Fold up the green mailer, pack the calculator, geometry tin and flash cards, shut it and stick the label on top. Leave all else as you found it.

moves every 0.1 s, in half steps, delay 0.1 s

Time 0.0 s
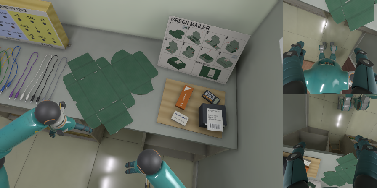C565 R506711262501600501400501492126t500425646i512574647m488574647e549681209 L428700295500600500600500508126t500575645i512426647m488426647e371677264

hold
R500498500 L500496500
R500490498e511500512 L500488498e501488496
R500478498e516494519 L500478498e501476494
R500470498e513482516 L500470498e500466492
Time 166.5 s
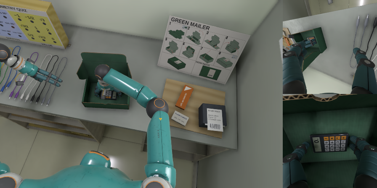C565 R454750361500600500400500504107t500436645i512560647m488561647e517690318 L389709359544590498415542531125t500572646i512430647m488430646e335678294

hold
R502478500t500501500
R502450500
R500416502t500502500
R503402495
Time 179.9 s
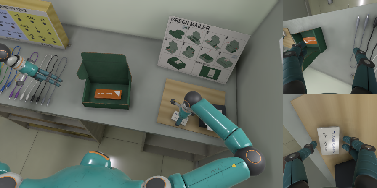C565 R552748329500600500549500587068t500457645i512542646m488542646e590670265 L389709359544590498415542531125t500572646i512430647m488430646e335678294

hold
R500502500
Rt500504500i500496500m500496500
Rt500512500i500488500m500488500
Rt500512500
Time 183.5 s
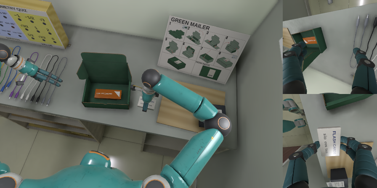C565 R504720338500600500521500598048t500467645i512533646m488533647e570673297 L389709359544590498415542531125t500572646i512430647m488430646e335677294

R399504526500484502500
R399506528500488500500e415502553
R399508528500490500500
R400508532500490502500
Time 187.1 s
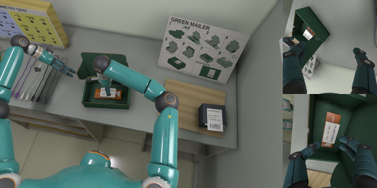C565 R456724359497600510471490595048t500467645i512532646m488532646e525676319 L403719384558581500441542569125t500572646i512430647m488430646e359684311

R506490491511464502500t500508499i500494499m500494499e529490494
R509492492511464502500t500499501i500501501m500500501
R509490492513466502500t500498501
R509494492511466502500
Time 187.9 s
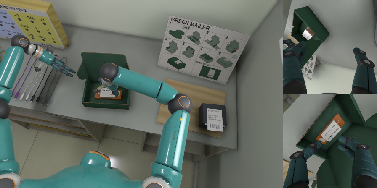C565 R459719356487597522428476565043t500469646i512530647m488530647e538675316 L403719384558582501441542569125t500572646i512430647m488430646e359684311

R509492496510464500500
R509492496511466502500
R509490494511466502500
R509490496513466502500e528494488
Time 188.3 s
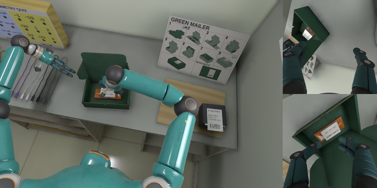C565 R461718355480595525414471542044t500469646i512530647m488530647e543675314 L403719384558582501441542569125t500572646i512430647m488430646e359684311

R509492496513466502500
R511494496511466502500
R512492498511466502500
R516488499511468502500
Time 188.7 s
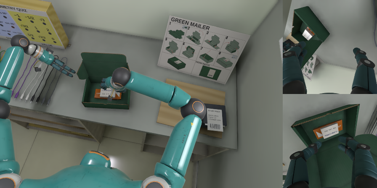C565 R463716354473592527407468515044t500469646i512530647m488530647e550675311 L403719384558582501441542569125t500572646i512430647m488430646e359684311

R525482501508472500500
R551470508504482501500
R577458520
R591456527
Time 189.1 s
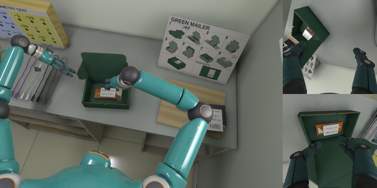C565 R470712354467591526406467495044t500469646i512530647m488530647e557674307 L403719384558582501441542569125t500572646i512430647m488430646e359684311

R585460530
R553476520
R518492507
R500498502502500500500
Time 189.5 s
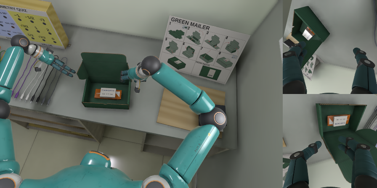C565 R486704360466591525406467494044t500469646i512530647m488530647e565670301 L403719384558582501441542569125t500572646i512430647m488430646e359684311

hold
R499500504t500505500i500495500m500496500 L502500500
R494506524i500494500m500495500 L513500502
R490508543t500505500i500494500m500495500e474498521 L521502504
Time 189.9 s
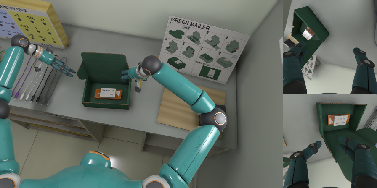C565 R486704360466591526406467494042t500470646i512529647m488529647e565670301 L403719384558582501441542569125t500572646i512430647m488430646e359684311

R488510553502502500500t500503499i500497499m500498499 L525502505
R487510549t500510497i500493498m500493498 L525502505
R487506527t500507500i500492500m500493500 L524500497500502500500
R489504504t500510501i500489501m500490501 L518500490
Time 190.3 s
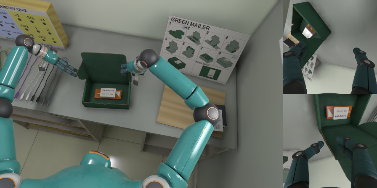C565 R484705370467590527406467495029t500477645i512523646m488524646e559671306 L408719385558582501441542569125t500572646i512430647m488430646e361684312

R489504494t500503502i500490501m500490501 L518500488
R490504492t500501499i500499499m500500499 L518500488m500499500e491500496
R495504495t500508495i500496496m500496497 L517500493
R500504498t500517491i500490494m500491495 L513500495
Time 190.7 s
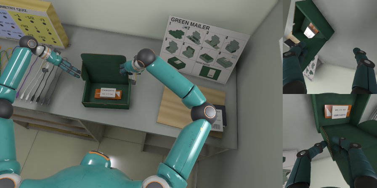C565 R481706370467590527406467495012t500484646i512512647m488514646e557671306 L412719383558582500441542569125t500572646i512430647m488431647e360685312

R501504494504500499500t500522488i500486493m500485493 L511504492
R501504485508500498500t500516491m500489495 L508506488m500497499
R498514468520500498500t500516492i500486494m500489496 L502514481
R497524454530500498500 L499524474
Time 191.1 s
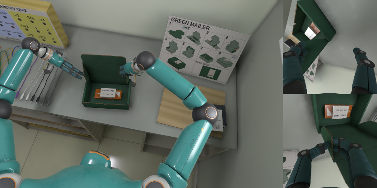C565 R482708368468589531405468493000t500493640i512508643m488508642e561672304 L414720381558582500441542569125t500572646i512430647m488430647e358687310

R497534445534500497500 L494530471
R498542449534500497500i500485494m500489496 L495530474
R501550455534500497500i500484493m500488495 L494534479
R504554460534500495500t500515492 L491530487498500500500
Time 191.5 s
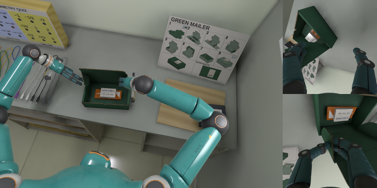C565 R481712359468579552405471486000t500494641i512508644m488508643e569675297 L414726375558582500441542569126t500572646i512430647m488428646e354691307

R504558467532500496500 L483502509489504504500m500501501
R503560475532500496500 L478472533481508508500
R504562481532500496500 L499464535481508508500
R506564487530500496500 L529476523485506507500m500501500
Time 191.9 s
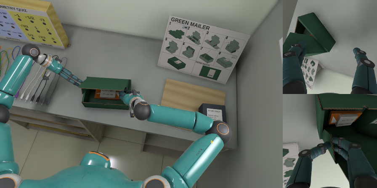C565 R481723351469561572405478478000t500495640i512508644m488509643e574688290 L410725378555583491442546567126t500572646i512430647m488429647e363686313

R502562491530500496500t500514493i500483491m500486494 L557492509491502506500
R503556495528502497500 L577504497496502503500
R502538498516502499500 L586512491
L588512491
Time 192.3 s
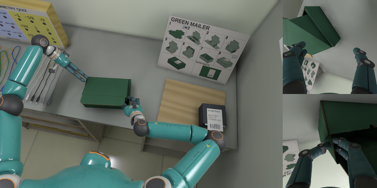C565 R481732348469546583405483474000t500495640i512509645m488509643e574700286 L421724379553584484443548566125t500572646i512430647m488430647e372684316

R503512504 L586514489e534506508
R503512504498500498500 L586514489e536504507
L581520488
L574534483
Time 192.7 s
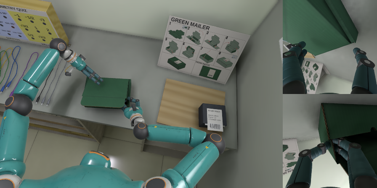C565 R481732348469542585405484473000t500495640i512509645m488509643e574702284 L440726376552584484443548566125t500572646i512430647m488430647e379686318

Rt500513494i500482490 L546528487
hold
hold
L498500502
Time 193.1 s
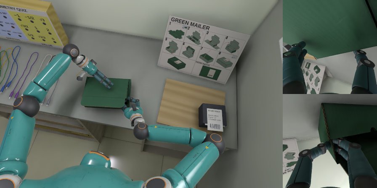C565 R481732348469542585405484473000t500495641i512509645m488509644e574702284 L450732374552584484443548566125t500572646i512430647m488430647e384690318

Rt500511495i500484492m500488495
R505508503495490505500t500505498i500493497m500495498e517480491 L500502498502502508500
R506502499496478513500t500499500i500501500m500501500e535462473 L499506494505506515500
R506496487495470517500t500498500i500502500m500502500 L499506494505508513500
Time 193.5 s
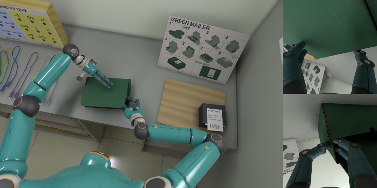C565 R481732348466542584406483470000t500495641i512509645m488509644e575701284 L450732374551585484442547567125t500572646i512430647m488430647e384689318

R507492472494468520500t500497500i500502499m500502500 L499506494504506509500
R510486455489472518500t500497500i500503499m500503500 L499506496504502507500
R516486444480480514500t500491502i500508500m500507501 L500506498503502506500i500505503
R542486453473494505500t500490503i500508501m500508501 L500508498504504509500i500507503
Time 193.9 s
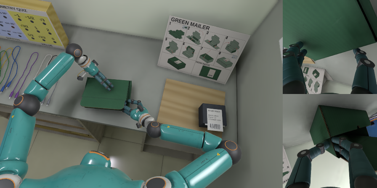C565 R482731342443540572418469452005t500491641i512512645m488514645e585691274 L450732373544588485441541569126t500572646i512425645m488430647e385688319

R568488472471508496500t500491503m500508501 L499510496505506515500i500508503
R559486488471514489500t500494502i500503501m500503501 L501512496506506521500
R530486496471514485500t500496502 L499514496505506526500i500508503
R510488498468512484500i500501501 L500514498504506530500i500508503
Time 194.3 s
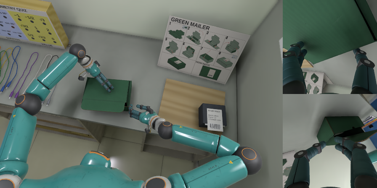C565 R493729335445555563417461461023t500481644i512520646m488522646e589672266 L450734372535593486440534572126t500572646i512427646m488430647e388686319

R504488497468512484500 L500516500504506530500i500509503
R499488496470512483500t500499500 L500510500504504522500
R493488495470510483500t500497500i500503500m500502501 L498506500i500509503
R472488493470508481500t500489500i500511500m500511501e459484569 Li500509502
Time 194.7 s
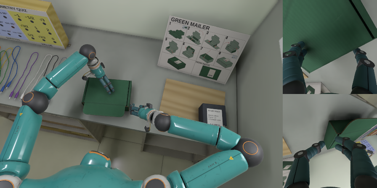C565 R495727334458574553409466477026t500478646i512521647m488521646e586665273 L450736372516598487437521575126t500572646i512428646m488429647e395683320

R447488492469504479500t500481500i500519500m500519500
R435488490469504478500t500476500i500524500m500524500
R431490489469504478500t500480500i500520500m500520500
R425494490471502479500
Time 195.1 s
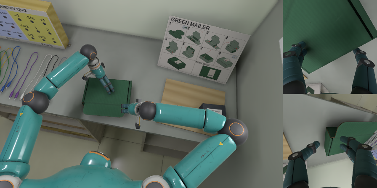C565 R486724331474589536404477488061t500460646i512538647m488538647e574663291 L450736372516598487437520575125t500572646i512430646m488429647e396683320

R417498492472500481500
R405502496474500483500
R398506498474498483500e370496566
R393508496475498485500 Lm500501500
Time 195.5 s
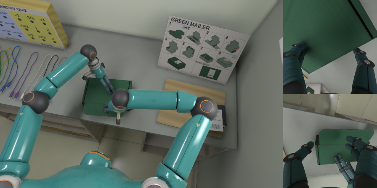C565 R466724329490598515401491492084t500448646i512550647m488550647e543662313 L450736372516598487437520575125t500572646i512430646m488429647e396683320

R396506498475498485500
R430506497482498489500 Li500506502
R473502499
R498502500 Li500506502
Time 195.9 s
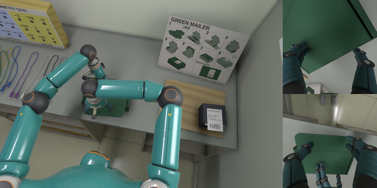C565 R449725327501600500400501492085t500448646i512550647m488550647e525663318 L449736372516598487437520575125t500572646i512431647m488429646e396683320

Li500506502
Li500505502
hold
R500508500500502500500
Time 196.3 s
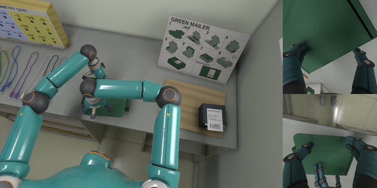C565 R449726327500600500400500492085t500448646i512550647m488550647e524663318 L449736372516598487437520575125t500572646i512431647m488430646e396683320

R501532494500504500500 Li500505502m500500501
R502548491500504500500
R502546498 Li500504502
R501536506 Lm500501500
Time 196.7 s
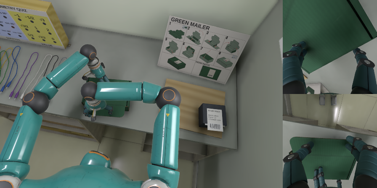C565 R449732326500600500400500494085t500448646i512550647m488550647e524667319 L449736372516598487437520575125t500572646i512430647m488429647e396683320

R502532510 L501504496500502500500
R503532514 L503504493i500504501
R501530518 L503504493500502500500
R501516506502500502500m500500499e502500502 L503504493501502496500
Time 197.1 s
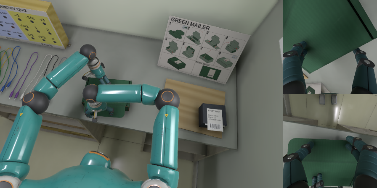C565 R449738328501600500400501494085t500448646i512550647m488550647e524670319 L450735371516598486437521575124t500572646i512432648m488430647e396683320

R499488476508500500500t500501500 L501500494500500488500i500501500
R497466454512500500500 L499496496498496478500i500499500
R495454456515500501500 L500488500497494472500i500498499
R498460470512500500500 L498488502497494474500i500496499
